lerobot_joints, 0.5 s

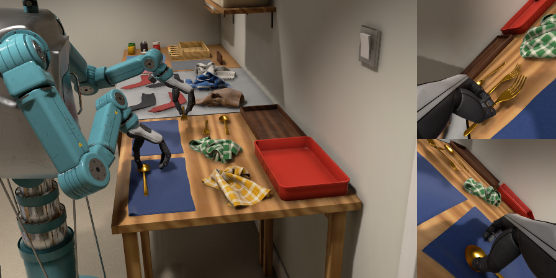R joints 28 22 -64 129 -4 -106 68, 351 -67 25, -5 0 -100, 100 -6 -5, 47, tips 15 15 124, 21 77 125, 4 77 125. L joints 23 40 -16 111 34 -76 20, 507 300 63, 0 0 -100, -99 11 0, 2, tips 16 -38 124, 22 -54 125, 5 -55 125. Torso joints 298. Base. Camera 296 -1361 603, 17 92 -37, 98 -19 -3
{"right_j1.pos": 28.4, "right_j2.pos": 21.9, "right_j3.pos": -64.0, "right_j4.pos": 128.9, "right_j5.pos": -3.5, "right_j6.pos": -105.5, "right_j7.pos": 68.2, "right_grip.pos": 49, "right_thumb_x.pos": 14.8, "right_thumb_y.pos": 15.1, "right_thumb_z.pos": 124.3, "right_index_x.pos": 21.3, "right_index_y.pos": 77.2, "right_index_z.pos": 125.2, "right_middle_x.pos": 3.9, "right_middle_y.pos": 77.3, "right_middle_z.pos": 124.9, "left_j1.pos": 23.4, "left_j2.pos": 40.5, "left_j3.pos": -15.7, "left_j4.pos": 111.4, "left_j5.pos": 33.5, "left_j6.pos": -76.1, "left_j7.pos": 20.0, "left_grip.pos": 2, "left_thumb_x.pos": 15.8, "left_thumb_y.pos": -37.8, "left_thumb_z.pos": 124.3, "left_index_x.pos": 21.5, "left_index_y.pos": -54.3, "left_index_z.pos": 125.4, "left_middle_x.pos": 4.7, "left_middle_y.pos": -55.3, "left_middle_z.pos": 125.4, "t1.pos": 297.8, "forward.pos": 0.0, "left.pos": 0.0, "turn_left.pos": 0.0}

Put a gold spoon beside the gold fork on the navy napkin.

{"right_j1.pos": 31.0, "right_j2.pos": 22.8, "right_j3.pos": -63.4, "right_j4.pos": 135.2, "right_j5.pos": -3.1, "right_j6.pos": -110.9, "right_j7.pos": 67.0, "right_grip.pos": 48, "right_thumb_x.pos": 14.6, "right_thumb_y.pos": 15.8, "right_thumb_z.pos": 124.3, "right_index_x.pos": 20.8, "right_index_y.pos": 77.4, "right_index_z.pos": 125.1, "right_middle_x.pos": 4.0, "right_middle_y.pos": 77.8, "right_middle_z.pos": 124.8, "left_j1.pos": 23.5, "left_j2.pos": 40.5, "left_j3.pos": -15.7, "left_j4.pos": 111.5, "left_j5.pos": 33.5, "left_j6.pos": -76.2, "left_j7.pos": 20.0, "left_grip.pos": 0, "left_thumb_x.pos": 17.4, "left_thumb_y.pos": -55.9, "left_thumb_z.pos": 117.3, "left_index_x.pos": 20.2, "left_index_y.pos": -41.7, "left_index_z.pos": 120.1, "left_middle_x.pos": 4.3, "left_middle_y.pos": -49.0, "left_middle_z.pos": 122.4, "t1.pos": 297.7, "forward.pos": 0.0, "left.pos": 0.0, "turn_left.pos": 0.0}
